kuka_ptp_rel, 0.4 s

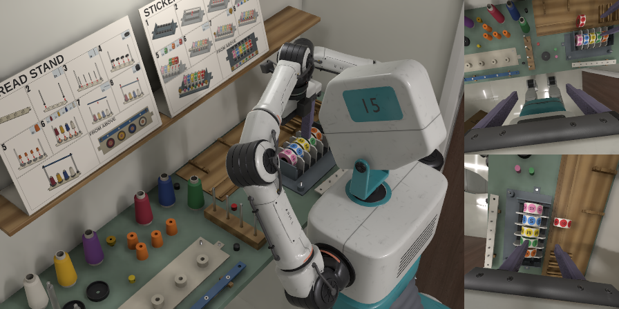R joints 99 55 -83 85 -87 103 -59, 508 -354 123, 3 -1 -100, 100 0 3, 68. L joints 152 5 -103 80 -29 98 -109, 304 -26 345, 0 0 -100, 0 -100 0, 128. Torso joints 269. Base. Camera -378 977 1382, 49 -57 -66, -77 -64 -2

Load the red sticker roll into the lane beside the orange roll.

R: PTP_REL {A1 -2.82, A2 -10.53, A3 -0.79, A4 -7.42, A5 -3.07, A6 -6.14, A7 2.78}
L: PTP_REL {A1 -0.02, A2 -0.01, A3 -0.02, A4 0.29, A5 -0.02, A6 -0.25, A7 0.12}
SET_torso({t1 1.6})
